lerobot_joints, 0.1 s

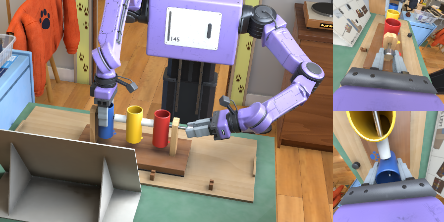R joints 141 -4 0 89 20 -61 109, 558 -223 128, 0 1 -100, 100 -5 0, 48. L joints 64 40 112 80 115 70 -96, 570 49 131, -4 -93 -38, -100 4 0, 27. Torso joints 768. Base. Camera 1998 94 1066, -85 -7 -52, -13 99 7
{"right_j1.pos": 140.8, "right_j2.pos": -3.6, "right_j3.pos": 0.3, "right_j4.pos": 88.7, "right_j5.pos": 20.1, "right_j6.pos": -61.0, "right_j7.pos": 109.5, "right_grip.pos": 51, "left_j1.pos": 64.1, "left_j2.pos": 40.4, "left_j3.pos": 111.5, "left_j4.pos": 79.6, "left_j5.pos": 114.8, "left_j6.pos": 70.4, "left_j7.pos": -95.6, "left_grip.pos": 29, "t1.pos": 767.6, "forward.pos": 0.0, "left.pos": 0.0, "turn_left.pos": 0.0}

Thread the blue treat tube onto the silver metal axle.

{"right_j1.pos": 140.9, "right_j2.pos": -3.6, "right_j3.pos": 0.3, "right_j4.pos": 88.7, "right_j5.pos": 20.1, "right_j6.pos": -61.0, "right_j7.pos": 109.5, "right_grip.pos": 42, "left_j1.pos": 64.1, "left_j2.pos": 41.1, "left_j3.pos": 111.6, "left_j4.pos": 79.5, "left_j5.pos": 114.9, "left_j6.pos": 71.3, "left_j7.pos": -96.3, "left_grip.pos": 18, "t1.pos": 767.7, "forward.pos": 0.1, "left.pos": 0.0, "turn_left.pos": 0.0}
